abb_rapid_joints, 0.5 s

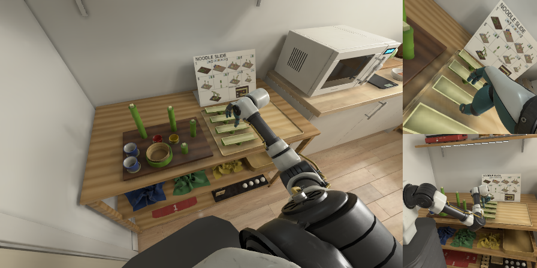R joints 15 43 97 36 -73 14, 507 -468 900, 0 1 -100, 99 -16 0, 61, tips 15 9 125, 24 84 125, 6 85 126, -10 40 66, -21 39 60. Torso joints 352. Base. Head -29 47. Camera 77 -44 1451, 57 -32 -75, -48 -88 1
MoveAbsJ [15.4,43.0,96.8,35.8,-72.5,13.8], vmax, fine, tool0;
g_MoveTo 60.8;
Set_thumb [14.6,8.7,124.5];
Set_index [23.9,84.3,125.5];
Set_middle [6.3,84.6,125.6];
Set_ring [-9.7,40.3,65.8];
Set_little [-21.5,39.2,59.7];
Set_torso [352.0];
Set_base [0.0,0.0,0.0];
Set_head [-28.6,46.9];

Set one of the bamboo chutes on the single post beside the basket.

MoveAbsJ [14.4,44.2,96.0,36.2,-70.9,14.9], vmax, fine, tool0;
g_MoveTo 60.9;
Set_thumb [14.7,8.8,124.6];
Set_index [23.9,85.0,125.7];
Set_middle [6.2,84.8,125.8];
Set_ring [-9.7,40.3,65.5];
Set_little [-21.3,39.2,59.1];
Set_base [0.0,-0.1,0.0];
